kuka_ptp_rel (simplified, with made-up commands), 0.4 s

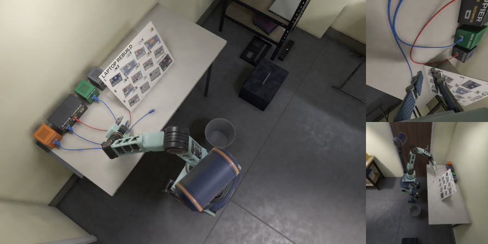R joints -24 12 4 118 125 -61 -21, 490 18 109, 38 -60 -70, 89 2 46, 28. Torso joints 234. Base. Camera -42 269 1501, 18 -28 -94, -85 -53 0

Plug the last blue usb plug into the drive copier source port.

PTP_REL {A1 6.43, A2 2.38, A3 -2.56, A4 -5.01, A5 8.91, A6 -7.78, A7 -15.15}
